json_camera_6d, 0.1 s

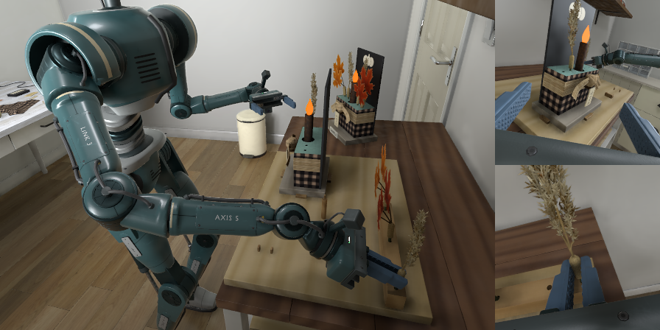R 259 193 550, 89 45 -3, -28 51 -82, 11. L 99 -192 1072, 34 45 -83, -94 23 -26, 110. Base. Camera 545, -7 -86 -50
{"right": {"position": [0.259, 0.193, 0.550], "rotation": [0.350, -0.737, -0.578, -0.283, 0.505, -0.815], "gripper": 0.011}, "left": {"position": [0.099, -0.192, 1.072], "rotation": [-0.076, -0.863, -0.500, -0.939, 0.230, -0.255], "gripper": 0.110}, "base": [0.000, 0.000, 0.000]}

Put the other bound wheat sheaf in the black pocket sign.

{"right": {"position": [0.258, 0.185, 0.545], "rotation": [0.349, -0.737, -0.579, -0.284, 0.505, -0.815], "gripper": 0.008}, "left": {"position": [0.099, -0.192, 1.072], "rotation": [-0.076, -0.863, -0.500, -0.939, 0.230, -0.255], "gripper": 0.110}, "base": [0.000, 0.000, 0.000]}
